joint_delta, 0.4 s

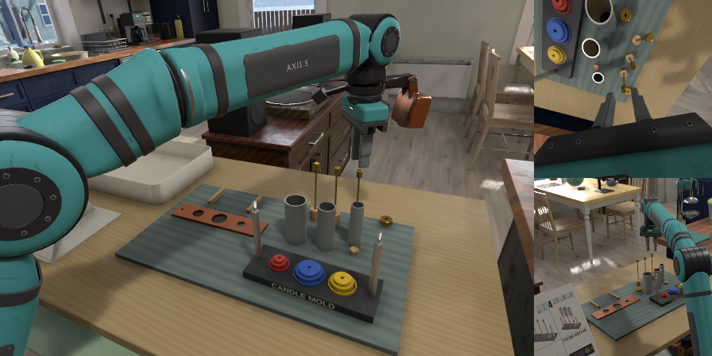R joints 33 23 63 -1 92 29, 760 -450 193, 1 -2 -100, 88 47 0, 28. Camera 120 -495 489, 82 32 -48, 34 -94 -5

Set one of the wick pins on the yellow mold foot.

R499502499500498501500
